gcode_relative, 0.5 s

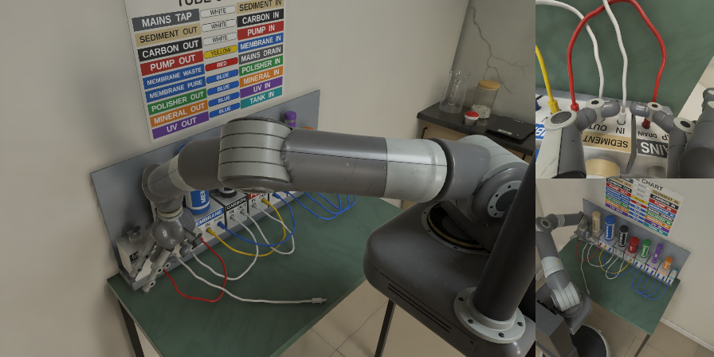R 622 327 946, 13 -5 -99, -13 99 -7, 14, tips 0 -19 158, 30 124 158, 0 18 160, -30 124 158. Base. Camera -139 623 1715, 65 -53 -55, -63 -78 0

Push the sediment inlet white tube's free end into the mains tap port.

G91 G1 X-73.8 Y-43.7 Z24.7 A0.6 B1.6 C-27.0 S13.2
M100 (ring) 0.0 0.9 -1.2
